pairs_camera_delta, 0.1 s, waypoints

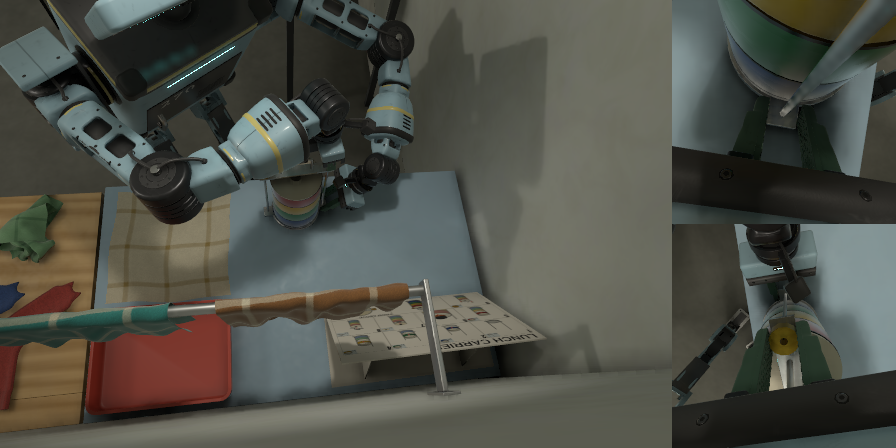R -15 -146 972, 3 35 94, 25 91 -34, 23. L -33 -62 1191, -71 36 61, -18 -93 34, 28. Base. Camera 1106, 10 -36 -93

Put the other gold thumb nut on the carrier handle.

R: position x=+0 y=+0 z=+1 rotation rx=-0.2 ry=-0.2 rz=+0.1 grip=-11 | L: position x=+2 y=+0 z=-1 rotation rx=+0.0 ry=+0.1 rz=+0.0 grip=-27 | base forward=+0 left=+0 turn_left=+0.0
